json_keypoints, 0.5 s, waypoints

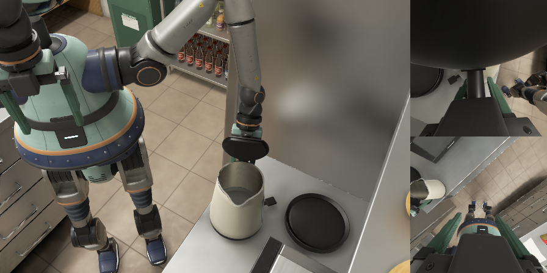R 345 45 1383, 0 0 -100, 0 -100 0, 80. L 286 443 1018, 45 -20 -87, -39 -92 1, 40. Camera 816 215 1829, -64 15 -75, 23 97 0
{"right": {"points": [344.7, 44.8, 1502.8, 345.0, 94.9, 1382.9, 344.8, -5.1, 1382.8]}, "left": {"points": [232.5, 466.8, 1122.4, 274.2, 415.0, 1018.1, 297.7, 470.2, 1017.4]}}

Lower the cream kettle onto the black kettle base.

{"right": {"points": [344.9, 44.5, 1502.7, 345.1, 94.7, 1382.8, 344.9, -5.3, 1382.7]}, "left": {"points": [234.1, 466.1, 1122.3, 284.1, 432.3, 1018.1, 292.1, 450.7, 1017.9]}}
